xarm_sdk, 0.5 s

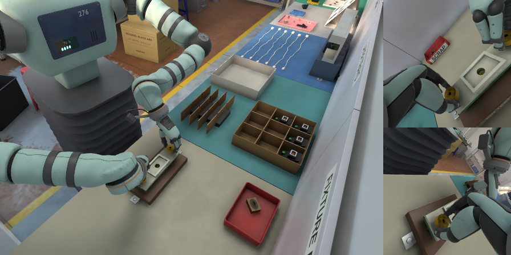R 478 -112 69, 0 1 -100, -50 87 1, 14, tips 13 20 104, 13 58 106, 5 37 62. L 457 27 69, -1 -1 -100, -99 -10 1, 14, tips 12 -21 105, 13 -59 106, 5 -36 62. Base. Camera 817 -309 657, -45 55 -71, 75 66 3
right.set_servo_cartesian([477.8, -111.8, 69.3, 179.6, 0.2, -150.0])
right.set_gripper_position(152)
right.move_thumb(12.5, 20.4, 104.1)
right.move_index(12.6, 58.2, 105.6)
right.move_middle(5.4, 36.8, 62.1)
left.set_servo_cartesian([457.1, 26.7, 68.5, 179.3, -0.5, -84.0])
left.set_gripper_position(148)
left.move_thumb(12.4, -20.9, 104.8)
left.move_index(12.7, -59.0, 105.5)
left.move_middle(5.2, -36.1, 61.9)
base.move(0.0, 0.0, 0.0)

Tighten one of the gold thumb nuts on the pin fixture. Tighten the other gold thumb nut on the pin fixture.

right.set_servo_cartesian([477.2, -112.5, 69.7, 179.8, -0.3, -183.9])
right.set_gripper_position(0)
right.move_thumb(14.3, 36.3, 99.9)
right.move_index(15.8, 40.8, 100.6)
right.move_middle(5.4, 36.8, 59.1)
left.set_servo_cartesian([455.8, 26.8, 68.1, 179.6, 0.0, -117.7])
left.set_gripper_position(0)
left.move_thumb(13.9, -37.2, 99.5)
left.move_index(14.8, -42.4, 100.9)
left.move_middle(5.2, -36.1, 57.9)
base.move(-0.1, 0.0, 0.0)
